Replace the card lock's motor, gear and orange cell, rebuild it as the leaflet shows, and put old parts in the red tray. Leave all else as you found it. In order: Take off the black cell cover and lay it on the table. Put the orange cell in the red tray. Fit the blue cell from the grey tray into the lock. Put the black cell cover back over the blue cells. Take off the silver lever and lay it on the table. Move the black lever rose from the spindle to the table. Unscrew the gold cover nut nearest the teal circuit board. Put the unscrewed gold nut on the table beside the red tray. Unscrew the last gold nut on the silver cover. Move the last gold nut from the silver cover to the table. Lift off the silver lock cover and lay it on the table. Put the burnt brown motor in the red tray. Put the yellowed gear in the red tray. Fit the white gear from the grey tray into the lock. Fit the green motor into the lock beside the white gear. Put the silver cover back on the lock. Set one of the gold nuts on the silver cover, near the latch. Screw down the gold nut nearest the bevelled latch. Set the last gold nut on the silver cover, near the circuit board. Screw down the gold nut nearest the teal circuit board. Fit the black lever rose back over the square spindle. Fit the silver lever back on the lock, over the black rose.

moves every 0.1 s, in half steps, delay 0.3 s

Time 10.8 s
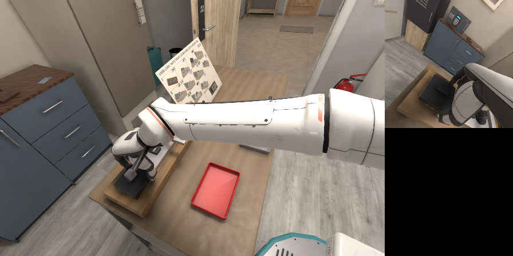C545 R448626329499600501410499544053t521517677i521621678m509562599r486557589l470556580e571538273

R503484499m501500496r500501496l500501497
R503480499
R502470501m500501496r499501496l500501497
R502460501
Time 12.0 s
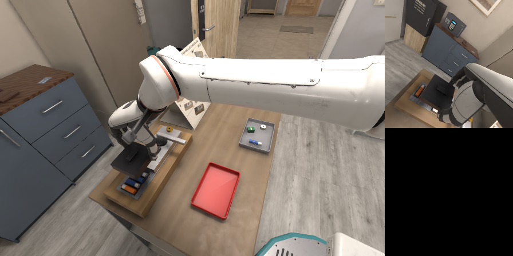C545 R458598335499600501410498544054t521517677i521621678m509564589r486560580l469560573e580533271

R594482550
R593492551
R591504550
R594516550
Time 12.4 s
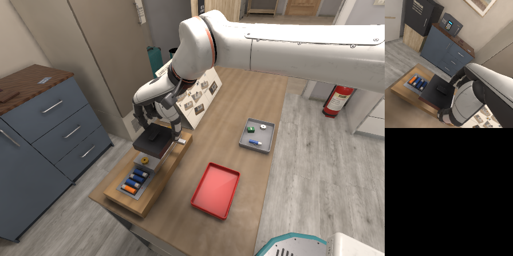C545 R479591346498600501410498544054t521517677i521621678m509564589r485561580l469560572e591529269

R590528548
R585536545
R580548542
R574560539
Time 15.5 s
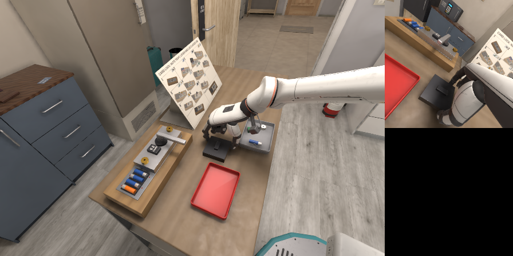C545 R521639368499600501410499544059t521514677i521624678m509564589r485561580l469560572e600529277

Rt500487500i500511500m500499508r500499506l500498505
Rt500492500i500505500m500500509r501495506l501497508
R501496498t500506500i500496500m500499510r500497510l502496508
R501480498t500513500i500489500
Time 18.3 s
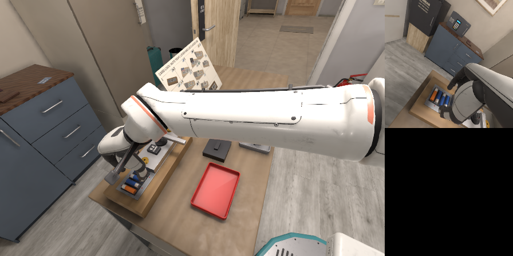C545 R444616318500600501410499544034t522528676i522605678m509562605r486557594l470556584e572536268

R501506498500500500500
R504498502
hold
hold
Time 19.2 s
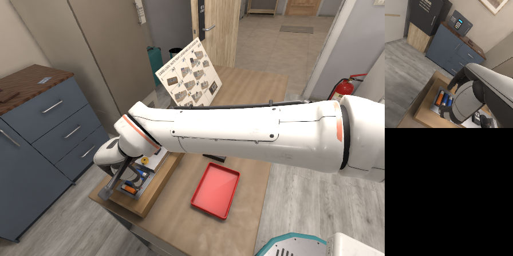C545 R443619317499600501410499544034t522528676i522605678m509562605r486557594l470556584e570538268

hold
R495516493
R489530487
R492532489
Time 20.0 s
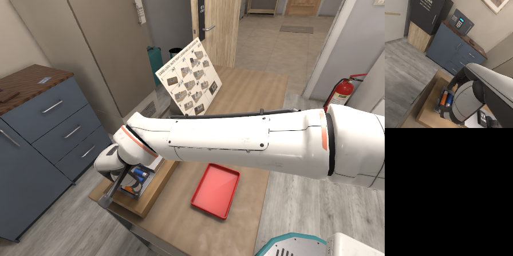C545 R441626316499600501410499544034t522528676i522605678m509562605r486557594l470556584e568539268

hold
hold
hold
Rt500505500i500496500
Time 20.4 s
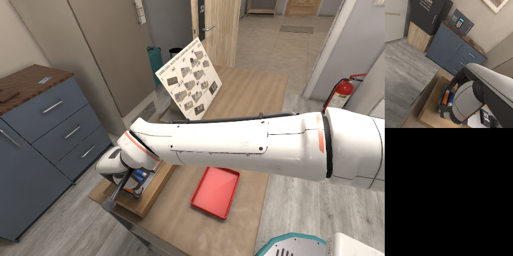C545 R441627316499600501410498544034t522528676i522605678m509562605r486557594l470556584e568539268

hold
Rt500505500i500496500
Rt500504500i500496500
Ri500496500
Rt499500500i500499500
Rt500504499i500495499m500500497r500500497l501500498
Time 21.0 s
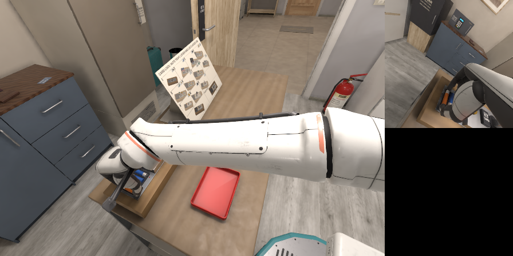C545 R441627316499600501410498544027t522533676i522601678m509562605r486557594l470556584e568539268

Rt500506499i500493499m500499495r500500496l501500496
Rr500500496
Rt501507499i501493499m500500495r500500496l501501496
Ri501493499m500500495r500500496l501501496
Rr500500496
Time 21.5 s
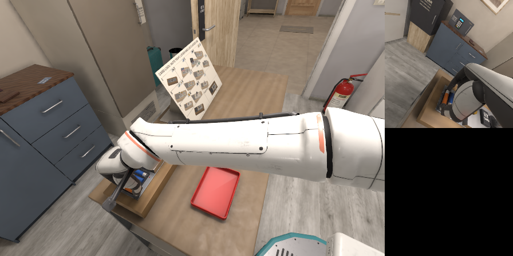C545 R441627316499600501410498544026t521533676i521600678m509561601r486557590l470556581e568539268

R502496501t500507499m500500496r500501496l500501497
R502494501m500500496r500501496l500501497
R504486500
R504472500m500501497r499501497l500501497
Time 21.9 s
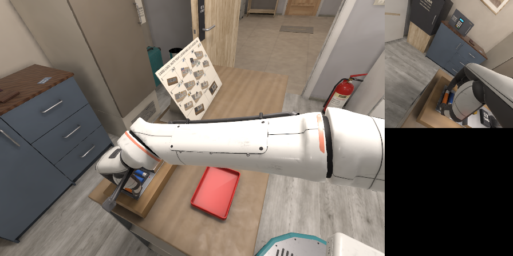C545 R441627316499600501410498544025t522534676i522600678m509561596r486557586l470557577e568539268

R519466499500504500500
R542470497500510500500i501492498m500502498r499502498
R568480495500516500500
R587492494500520500500
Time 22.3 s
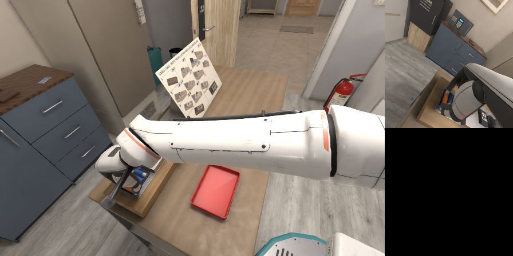C545 R443623316499600501411498545026t521534676i522600678m509562591r486558581l469559573e570537267

R597500492498520499500m500501499r500502498
R599506493499520497500
R599510493500522496500
R597512492500522496500
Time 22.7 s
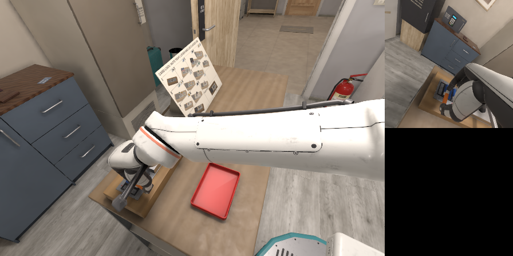C545 R457620314497600501417497555026t521534676i522599678m509563590r486559580l469559573e585530262

R599514492499520497500
R599514493501520498500
R594514493500520496500
R585514493500520496500
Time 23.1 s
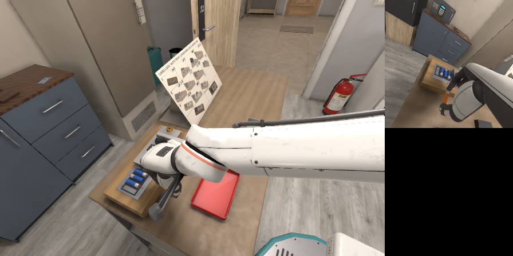C545 R478623312498600501427498568027t521534676i522599678m509564589r486561579l469559572e601525256

R575514495500518496500
R565512496499514497500
R553510499499510497500
R541508499500508496500
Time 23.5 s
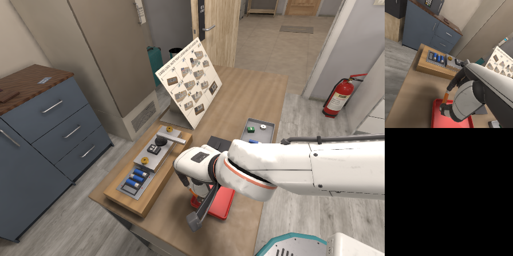C545 R498626310498600502438497578027t521534676i522599678m509564589r486561579l469559572e614524251

R528506499500506496500
hold
hold
hold
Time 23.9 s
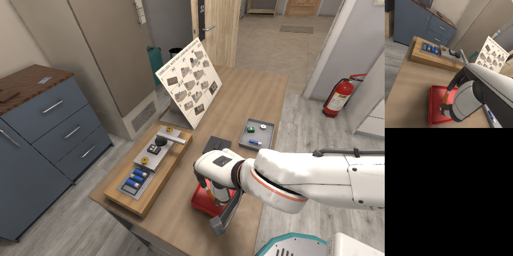C545 R508628310499600502444498583027t521534676i522599678m509564589r486561579l469559572e620524248

hold
hold
R500500500
hold
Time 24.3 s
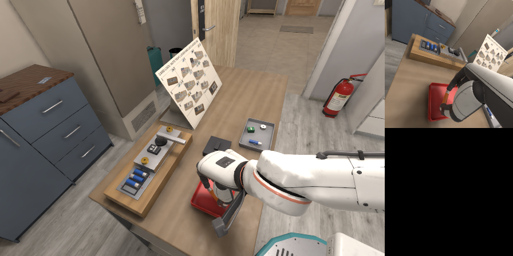C545 R509628310500600501444498583027t521534676i522599678m509564589r486561579l469559572e620524248

hold
hold
R502516501
R503532499
R503538499
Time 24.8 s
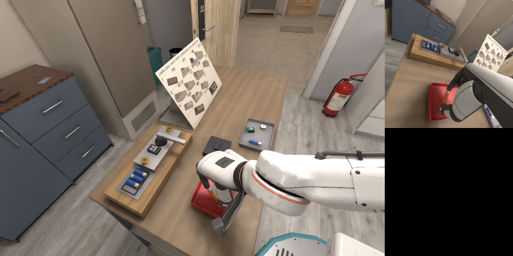C545 R509628310500600501444499583027t521534676i522599678m509564589r486561579l469559572e620524248

R500532500501502503500t501508499i500494499
R500528500
R502520501500500500500
R503510499
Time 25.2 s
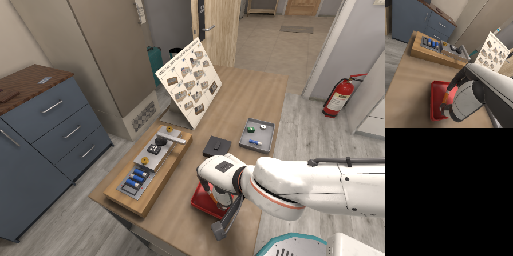C545 R509636309499600501444498583027t521534676i522599678m509564589r486561579l469559572e616524250

hold
hold
hold
R502500501t501505499i501494499
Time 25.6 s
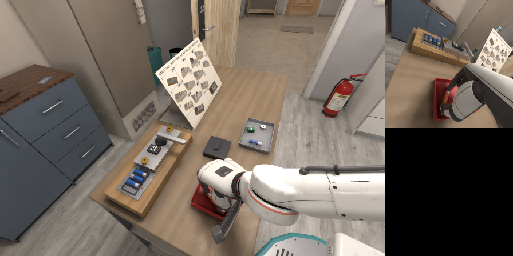C545 R508638309499600501444498583027t522534677i521600678m509564589r486561579l469559572e615524250

Rt500502500i500498500
Rt500499500i500501500
R502498501t500499500i500501500
Rt500498500i500502500
R500494500t500498500i500502500
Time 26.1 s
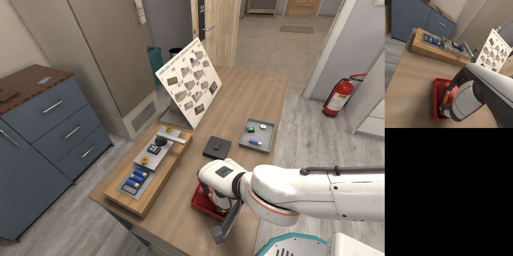C545 R509638309499600502444498583028t522533677i521601678m509564589r486561579l469559572e615524250

R500480500t500494500i500506500m500499502r500499502l500499502
R502466501500502500500t500494500i500505500m500499508l501497504
R509466509500514500500m500497511r500497508l501497507
R515474519500526500500m500498510r500498506l500499504
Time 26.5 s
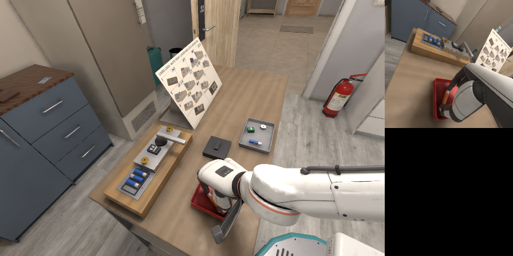C545 R509637309499600502444498583032t522530677i521604678m509564590r486561580l469559573e616524250

R519482524500532500500m500499507l500499503
R522488527500536500500m500501505r500500503l501500502
R522492527500536500500l501500502
R524494528501536498500r500500503l501500502
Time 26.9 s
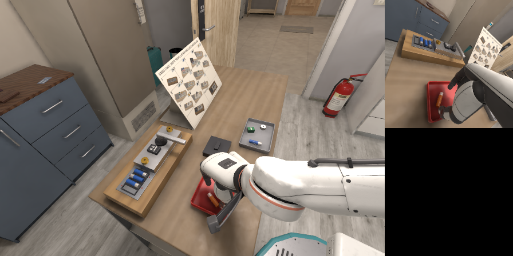C545 R511631313499600501459498591037t522526677i521607678m509561602r486558587l469556579e618524249

R524494528501536498500r500500503l500500502
R524494528501536498500r500500503l500500503
R524496528501536498500r500500503
R523494530501536498500l501500502
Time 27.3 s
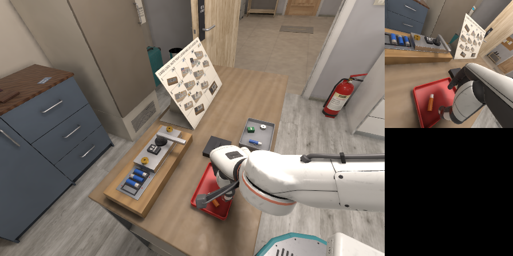C545 R517629319499600501489498599038t522526677i521608678m509562605r486558591l469556582e615524250

R524494528501538498500
R524496528501536498500r500499501
R524496528501536498500
R525498529499538497500
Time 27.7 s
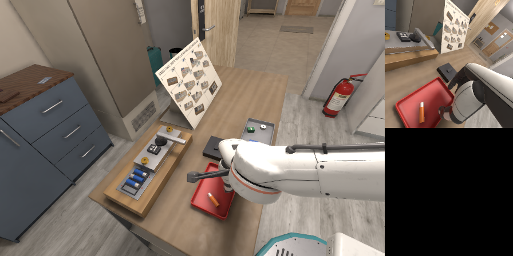C545 R521628325499600502513498599038t522526677i521608678m509562605r486558593l470556584e610524252

R523496530499536497500
R523496530501536498500
R524496528501536498500
R524498528501536498500
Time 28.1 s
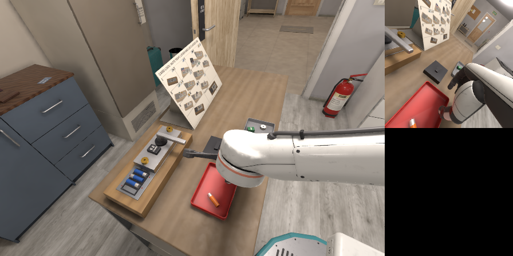C545 R526627331500600501540499592038t522526677i521608678m509562605r486557594l470556584e604524255

R524498528500536500500
R524498528500536500500
R525496529501536498500
R524498528499536497500
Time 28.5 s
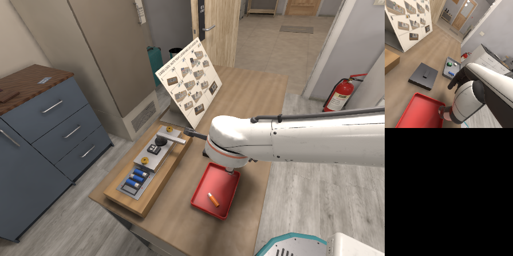C545 R531627337500600501563499578038t522526677i521608678m509562605r486557594l470556584e598526259

R524498528498536499500
R524498528500536500500
R524498526501536498500
R525500529501536498500
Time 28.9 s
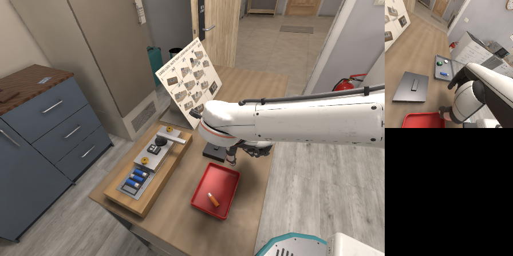C545 R537626344501600501584499554038t522526677i521608678m509562605r486557594l470556584e593528265

R524500528500534500500
R525500529498536499500
R525500529498536499500
R524500528501536498500
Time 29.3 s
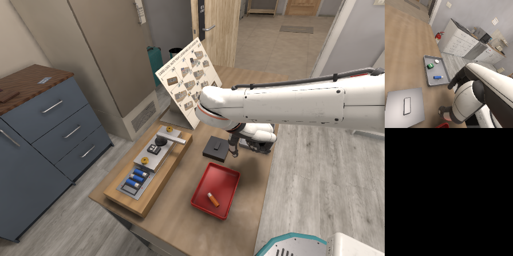C545 R542626349501600501595499533038t522526677i521608678m509562605r486557594l470556584e588530271

R524500526501536498500
R524502526500536500500
R524504528500534500500
R524504526500534500500
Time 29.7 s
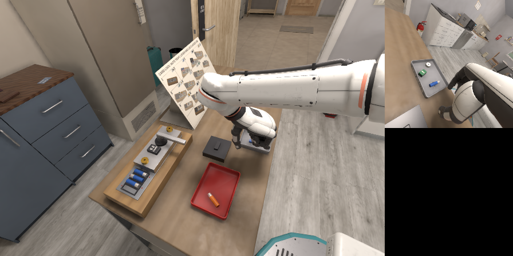C545 R547626356502600500600498505038t522526677i521608678m509562605r486557594l470556584e584534279

R524506526500536500500
R524510526500536500500
R520516522500534500500
R516518517500532500500
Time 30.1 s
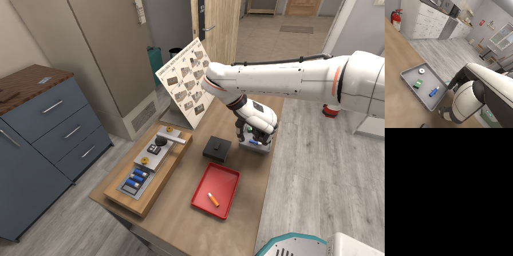C545 R552627362501600500597499478038t522526677i521608678m509562605r486557594l470556584e583538288

R509512509500520500500
R505504503
hold
hold
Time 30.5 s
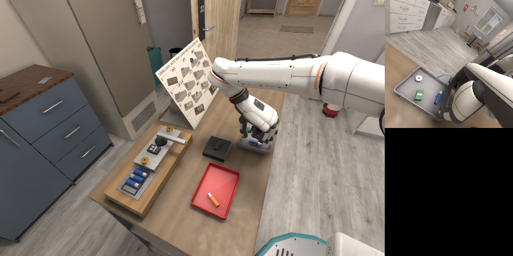C545 R555631366502600499590498457038t522526677i521608678m509562605r486557594l470556584e581543295

hold
hold
R502498496
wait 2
R501498498
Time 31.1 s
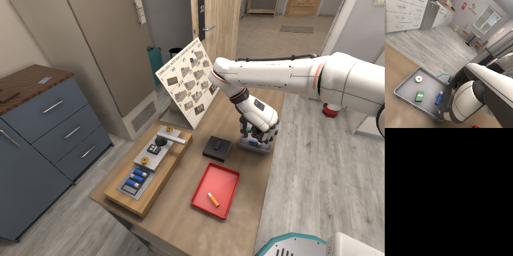C545 R555631366502600499590498457038t522526677i521608678m509562605r486557594l470556584e582543295

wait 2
R508514511
R515528519
R512530515
R504520505
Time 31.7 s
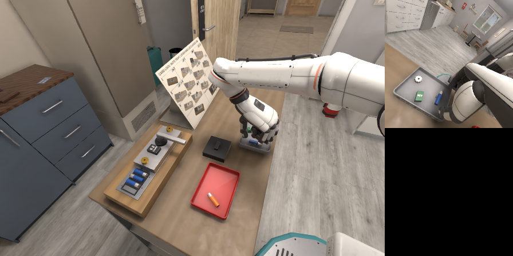C545 R555631366501600499590498457038t522526677i521608678m509562605r486557594l470556584e582543295

R501514498
R501512498
hold
hold
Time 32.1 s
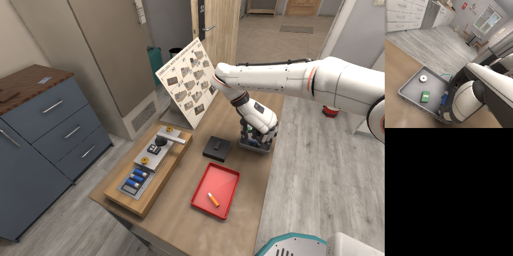C545 R557637368502600499590498457038t522526677i521608678m509562605r486557594l470556584e581545297

hold
Rt499506500i500494500
hold
Rt500505500i501494500
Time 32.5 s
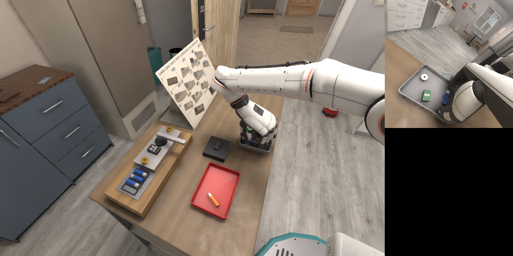C545 R557638368502600499590498457038t522526677i521608678m509562605r486557594l470556584e581545298

Rt500505500i500494500
Rt500504500i500495500
Rt500499500i500499500
Rt501503499i501496499r500500499l500500499
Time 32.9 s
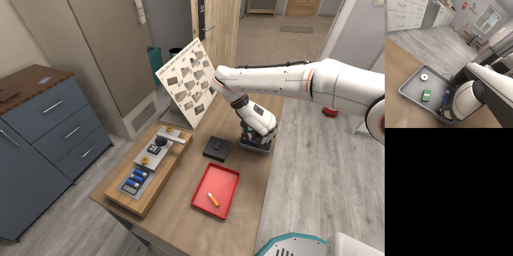C545 R557638368502600499590498457028t521532677i522601678m509562605r486557594l470556584e581545298

Rt501507498i501492498m500500496r500500496l500500497
Rt501508498l501500496
Rt500508499m500500495r500500496l501501496
Rm500500495r500500496l501501496
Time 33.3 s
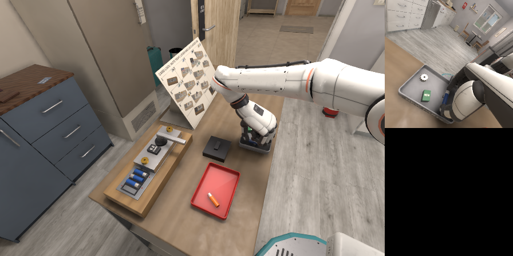C545 R557638368502600499590498457027t521533676i522599678m509562604r486557593l470556583e581545298

Rr500500496
R502496496m500500496r500501496l500501497
R502492496m500500496r499501496l500501497
R501484498
